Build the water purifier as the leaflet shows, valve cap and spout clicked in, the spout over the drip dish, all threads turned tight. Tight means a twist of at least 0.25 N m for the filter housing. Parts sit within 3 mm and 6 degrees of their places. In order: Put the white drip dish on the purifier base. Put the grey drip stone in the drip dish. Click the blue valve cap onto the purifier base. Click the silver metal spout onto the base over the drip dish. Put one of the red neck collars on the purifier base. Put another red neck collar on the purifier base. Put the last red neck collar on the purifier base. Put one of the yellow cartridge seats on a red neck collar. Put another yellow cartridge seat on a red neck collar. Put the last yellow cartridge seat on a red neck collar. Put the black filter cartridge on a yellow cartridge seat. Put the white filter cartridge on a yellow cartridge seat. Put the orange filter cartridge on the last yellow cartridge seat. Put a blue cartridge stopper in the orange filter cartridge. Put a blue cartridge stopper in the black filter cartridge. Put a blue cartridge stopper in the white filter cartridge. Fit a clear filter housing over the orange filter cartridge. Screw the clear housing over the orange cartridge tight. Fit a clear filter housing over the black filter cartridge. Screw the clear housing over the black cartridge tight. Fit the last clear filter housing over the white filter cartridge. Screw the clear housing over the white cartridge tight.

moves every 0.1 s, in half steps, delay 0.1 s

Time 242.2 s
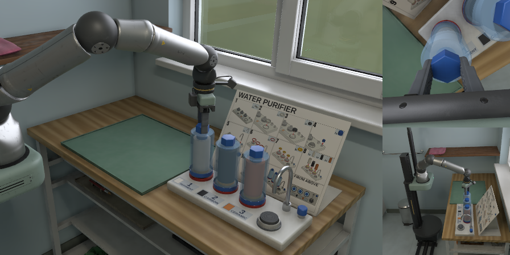C525 R512642553500600500498500400037e444553502

R498500501500608500500
R498500501500608500500
R499500503500608500500
R499500503500608500500
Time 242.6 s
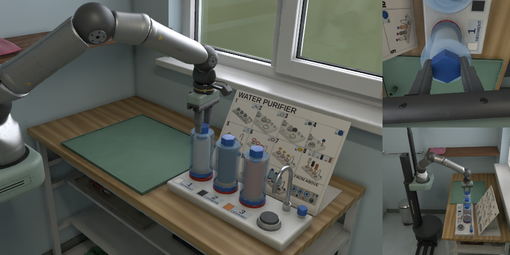C525 R512642553500600500425500434037e442549508

R499500503500608500500e491486526
R499500503500608500500
R499500503500608500500
R499500503500608500500
